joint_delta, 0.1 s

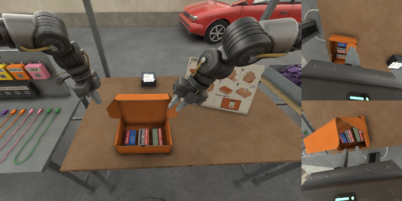R joints 120 39 -107 127 -53 13 17, 451 -135 255, 10 41 -91, -20 -89 -42, 23. L joints 118 28 -114 101 -67 26 66, 532 183 236, -2 -15 -99, 99 -14 0, 0. Torso joints 695. Base. Camera 132 -9 614, 71 -7 -70, -9 -100 0

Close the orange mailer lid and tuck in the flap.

R460586493437557514405540 L475503502500516477535500 T501 B500500500
